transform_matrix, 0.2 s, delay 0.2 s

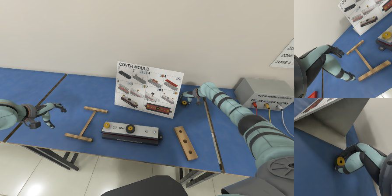R 544 -421 14, 0 0 -100, 86 51 0, 26, tips 13 19 104, 20 57 105, 5 56 105. L 500 274 172, 1 -6 -100, -92 39 -4, 70, tips 13 2 104, 20 -81 105, 5 -81 106. Base. Head -16 45. Camera 99 -23 649, 64 -19 -74, -27 -96 2
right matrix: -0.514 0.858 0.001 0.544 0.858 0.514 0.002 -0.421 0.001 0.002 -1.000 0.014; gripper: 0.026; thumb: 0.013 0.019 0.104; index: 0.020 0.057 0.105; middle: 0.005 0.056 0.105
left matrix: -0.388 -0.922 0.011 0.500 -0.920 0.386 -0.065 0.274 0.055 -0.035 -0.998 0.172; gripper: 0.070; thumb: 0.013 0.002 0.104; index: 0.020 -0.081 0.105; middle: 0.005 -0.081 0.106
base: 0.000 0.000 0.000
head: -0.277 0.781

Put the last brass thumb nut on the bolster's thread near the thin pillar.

right matrix: -0.514 0.858 0.001 0.544 0.858 0.514 0.002 -0.421 0.001 0.002 -1.000 0.033; gripper: 0.010; thumb: 0.014 0.030 0.102; index: 0.019 0.050 0.104; middle: 0.005 0.051 0.104
left matrix: -0.388 -0.922 0.012 0.500 -0.920 0.386 -0.065 0.274 0.055 -0.036 -0.998 0.172
